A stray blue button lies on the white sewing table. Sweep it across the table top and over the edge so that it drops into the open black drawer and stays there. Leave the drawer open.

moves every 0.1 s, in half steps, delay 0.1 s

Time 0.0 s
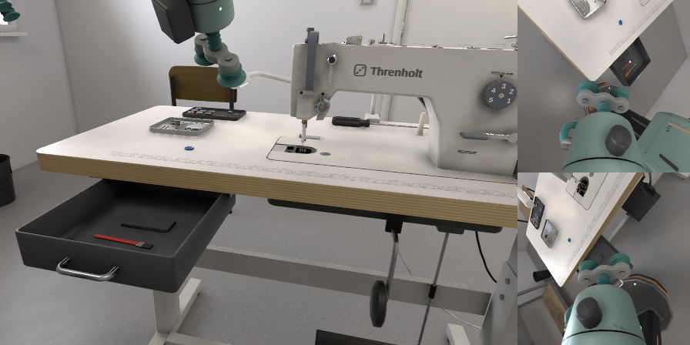C521 R490508355509581558564540434040e438408322 L380493437552585488532468411040e294432389

hold
R499502510499494494500e494506519
R494504525497484486500e484514550
R490508545494476480500e473526581
R488510563492472477500e465536596
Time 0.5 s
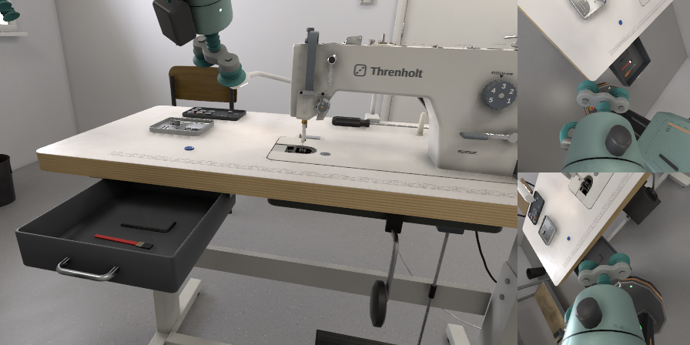C521 R489509359510581558571535439040e437410326 L380493437552585488532468411040e294433389

R484514572492470477500e461538584
R483516574494468476500e465530557
R484518572494470474500e468524541
R486518572494470474500e466526541 L500498498
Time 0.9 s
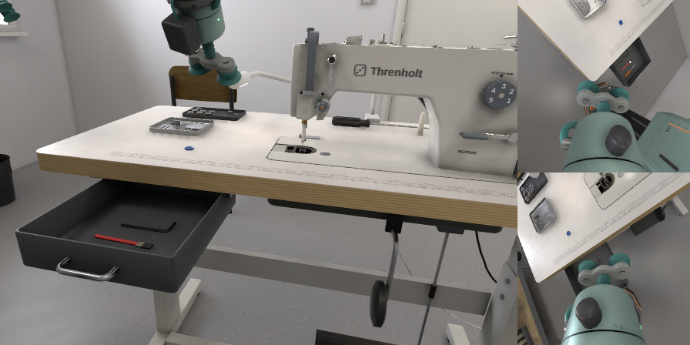C521 R486512374511583555588518455040e429417344 L380493437552585488532468411040e294432389

R484518572494470476500
R484522572492470477500e475524530
R486522572492470477500e487512513
R486522570494468476500e499506506
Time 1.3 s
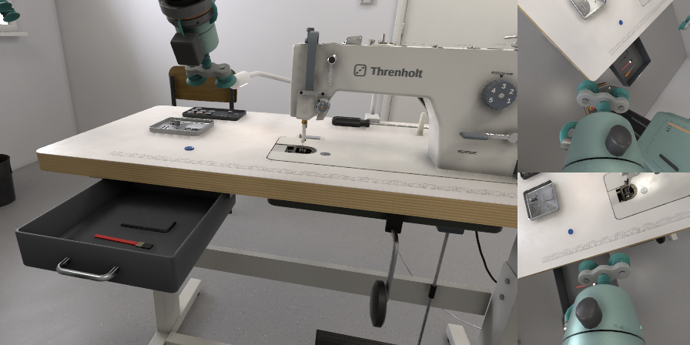C521 R483517389514584553597499476040e422423352 L380493437552585488532468411040e294432389

R486524570494468478500e507504505
R486526570494468478500e515504507
R486526570494468478500e519506510
R486528570496468478500e525510512
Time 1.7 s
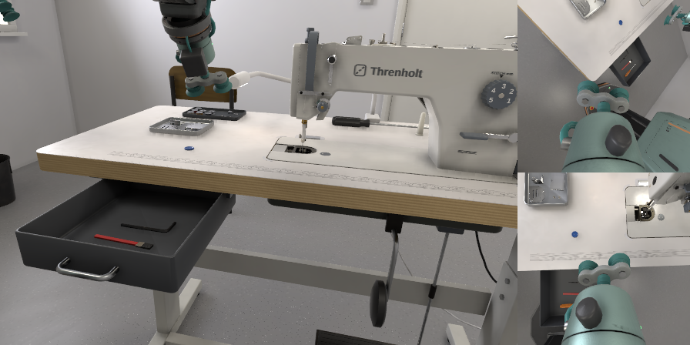C521 R479523404515584552598482500040e423424354 L380493437552585488532468411040e294432389

R486530568496470480500e528512516
R488530565494470480500e524520522
R488532565494468480500e511528531
R486534566494468478500e511532533
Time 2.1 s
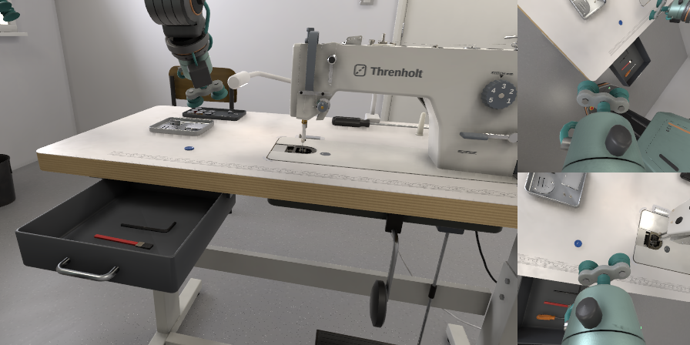C521 R476529419515584552592469524040e428427357 L380493437552585488532468411040e294432389

R486536566494468478500e511534535
R488538563494468480500e501542538
R489538557496468480500
R488534549496468478500
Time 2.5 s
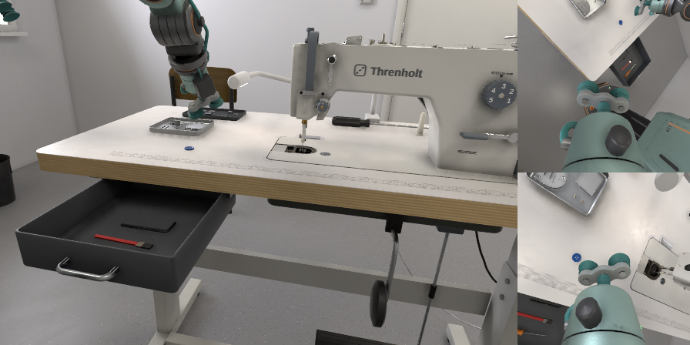C521 R473538433515584552578457546040e430435365 L380493437552585488532468411040e294432389

R492526539496472480500
R494522527497476486500
R497514514497486492500e509512509
hold
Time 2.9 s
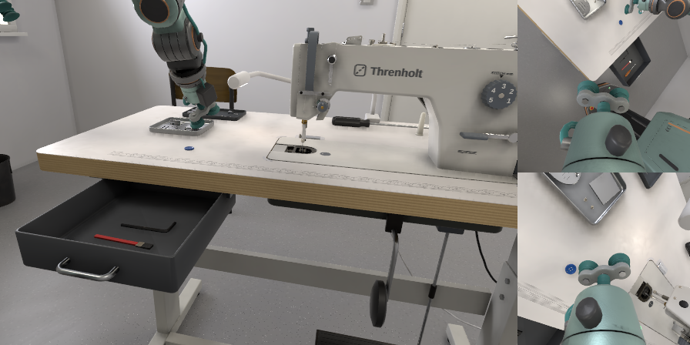C521 R472543440515584553561450561040e428443371 L380493437552585488532468411040e294432389

hold
R500500500500500500500
R500500500
hold
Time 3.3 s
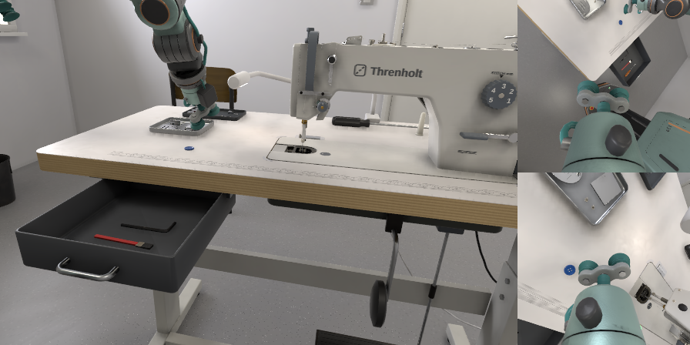C521 R472544441515584552561450562040e429443372 L380493437552585488532468411040e294432389

R496508496
R489522495
R488532495
R489534495
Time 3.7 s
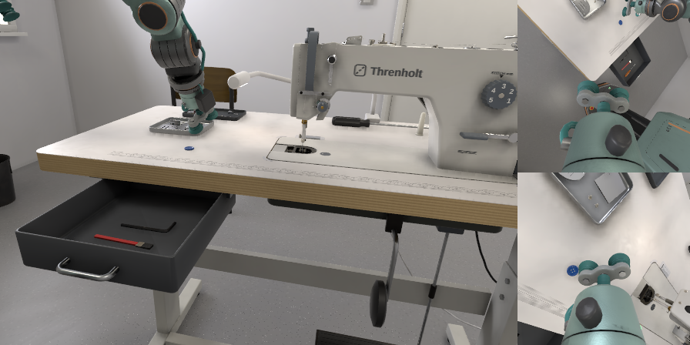C521 R470547440515584552561450562040e429444372 L380493437552585488532468411040e294432389

R493534495e513512507
R494528497e520508504
R495520494e514506503
R495516492
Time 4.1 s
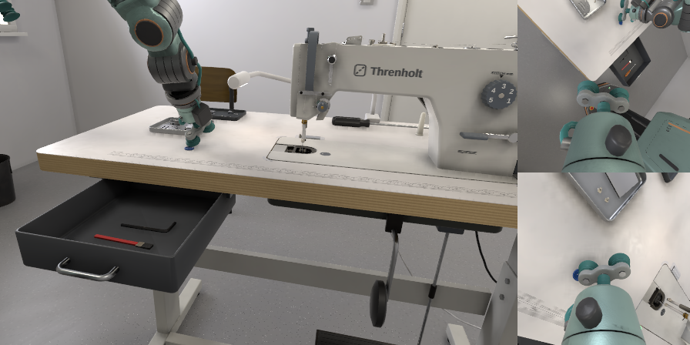C521 R469553439515584552561450562040e431447374 L380493437552585488532468411040e294432389

R494510482
R491506471
R488502461498500500500
R485502449496500500500
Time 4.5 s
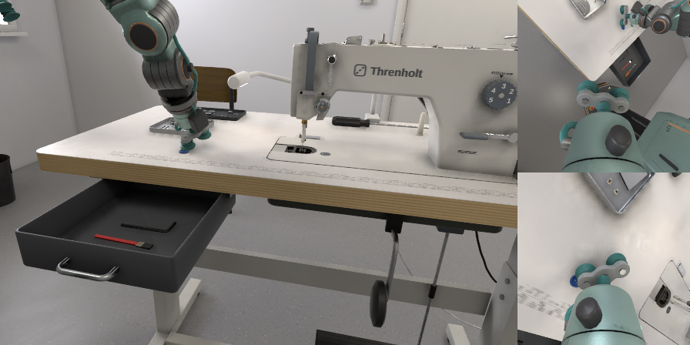C521 R467555435515584552561450562040e431447374 L380493437552585488532468411040e294432389

R483502445
R483502443496500502500e506474481
R483502447e516474480
R485502451
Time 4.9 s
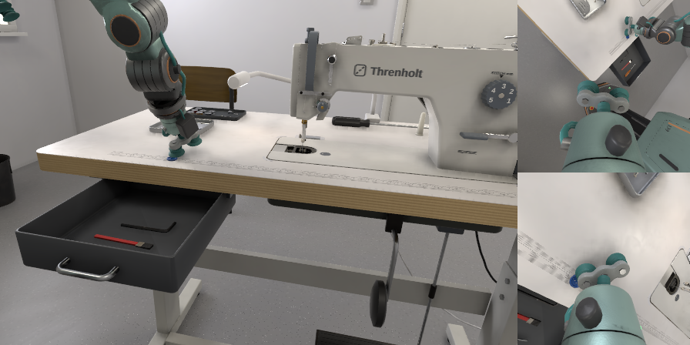C521 R464555423515585550561452563040e430442371 L379493437552585488532468411040e294432389

R486502457
R488500461
R489500463
R489502463
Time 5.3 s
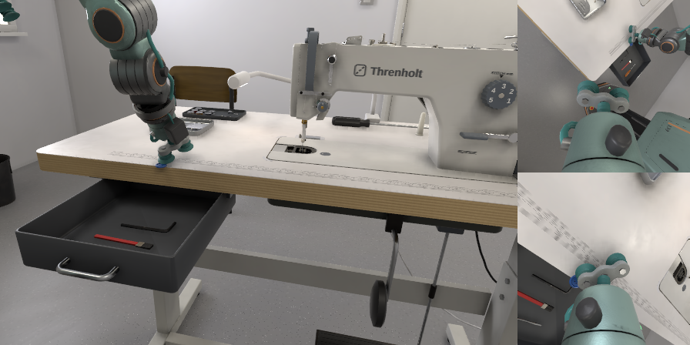C521 R461555414514585550561453563040e430438368 L379493437552585488532468411040e294432389

R489502463
R489500463
R489494467
R492488475
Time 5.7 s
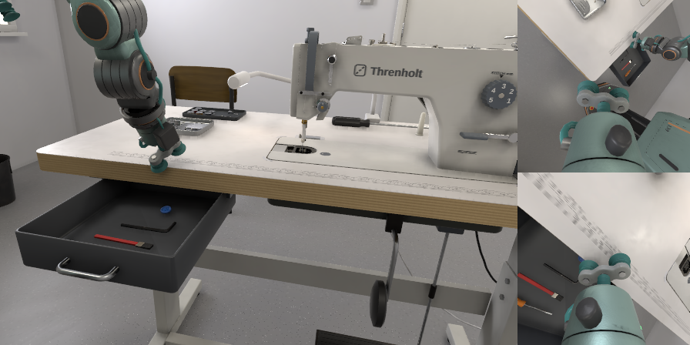C521 R459555406514585550561453563040e429436366 L380493437552585488532468411040e294432389

R497488484
R499494494
hold
hold
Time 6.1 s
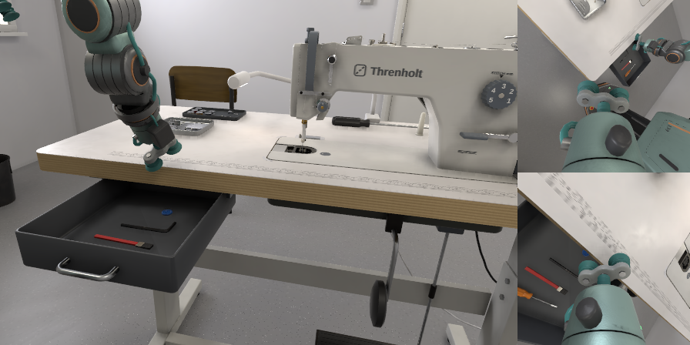C521 R458553403514585550561453563040e429434364 L380493437552585488532468411040e294432389

R500494498
R497470488
R492442477
R487420463
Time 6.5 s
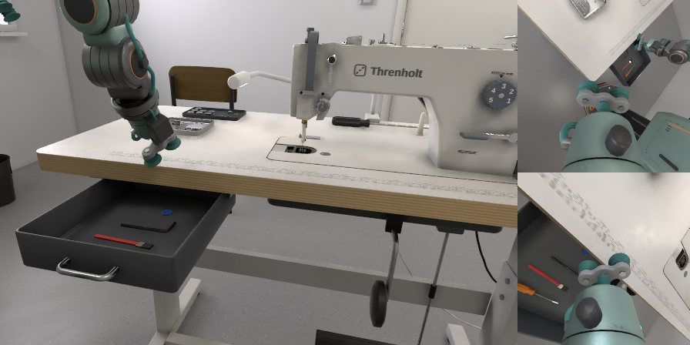C521 R458549401514585550561453563040e428431362 L380493437552585488532468411040e294432389

R486412453e464432415
R485416449
R485426451
R488448461
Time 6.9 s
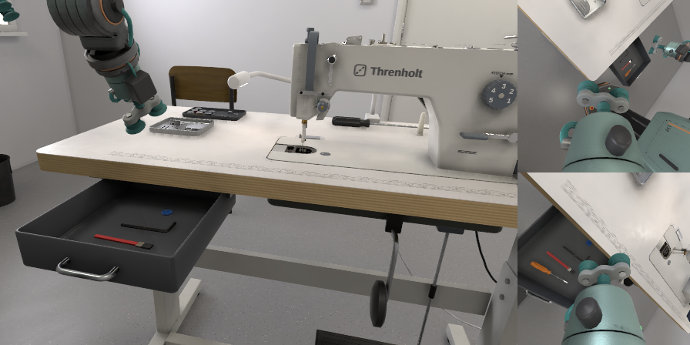C521 R455531391515585550561452563040e422418345 L380493437552585488532468411040e294432389

R493472472496500502500e552464429
R497482484e617466423
R499488494500500500500e592480447
Re532496481
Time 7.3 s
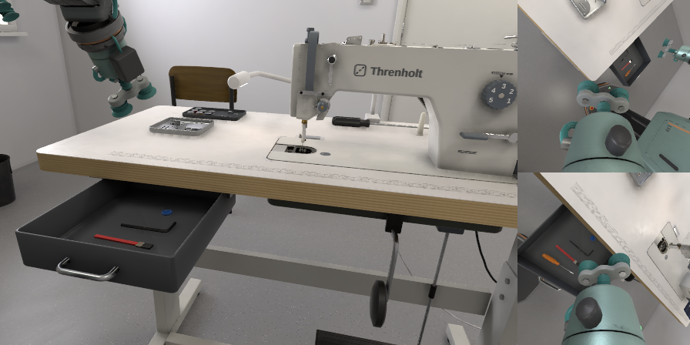C521 R453525386514586549561454564040e431410329 L380493437552585488532468411040e294432389

hold
R496498502
hold
hold
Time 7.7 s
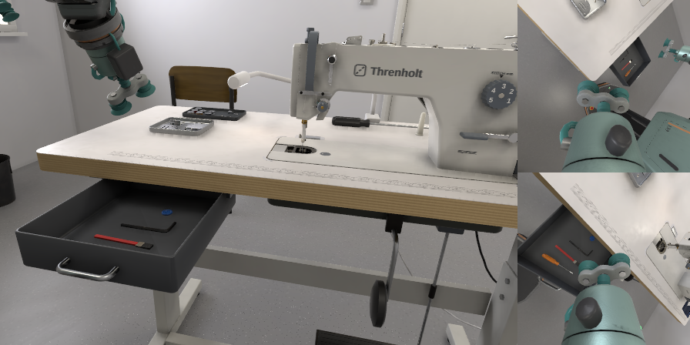C521 R453524386515586549561453564040e435409326 L379493437552585488532468411040e294433389

hold
hold
hold
hold
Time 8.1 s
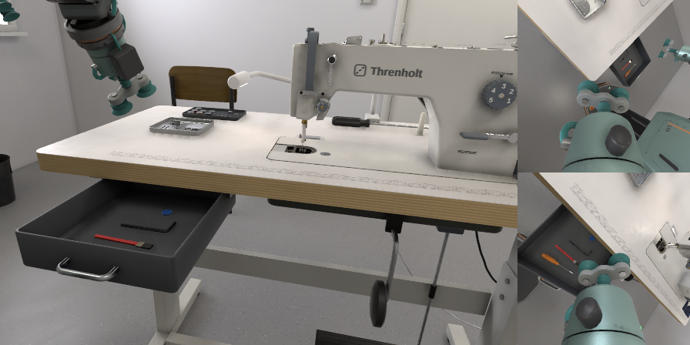C521 R453524386515586549561453564040e435409326 L379493437552585488532468411040e294432389

hold
hold
hold
hold
